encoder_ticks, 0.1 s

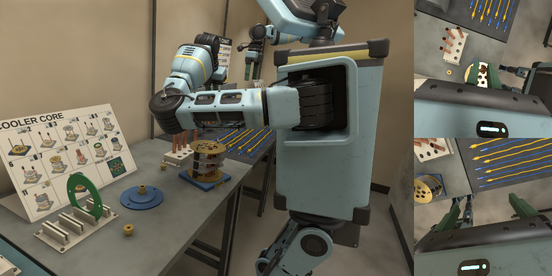R joints 4 128 21 114 129 -85 31, 339 -369 405, 0 0 -100, 0 -100 0, 110. L joints 85 14 -53 108 84 -96 3, 384 -42 341, 5 -49 -87, -100 -9 0, 18. Torso joints 508. Base. Camera -26 836 493, 41 -85 -32, -89 -46 9
2092,3502,2286,3340,3518,1076,2404,110,3015,2208,1449,3281,3000,953,2077,18,508,0,0,2048

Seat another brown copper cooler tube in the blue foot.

2092,3502,2286,3340,3518,1076,2404,110,2960,2254,1440,3374,2986,965,2103,9,508,0,0,2048
